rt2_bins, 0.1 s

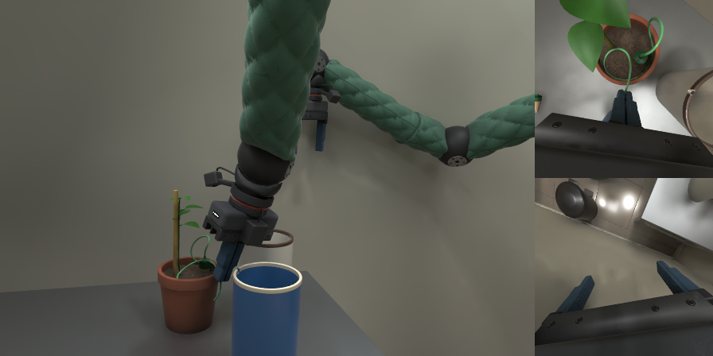R 813 85 1135, 0 0 -100, 0 100 0, 110. L 669 521 966, 28 14 -95, -14 -97 -18, 1. Camera 198 992 1248, 62 -76 -18, -77 -64 5

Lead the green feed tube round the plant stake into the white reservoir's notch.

0 128 128 128 128 128 128 0 124 127 139 129 129 130 255
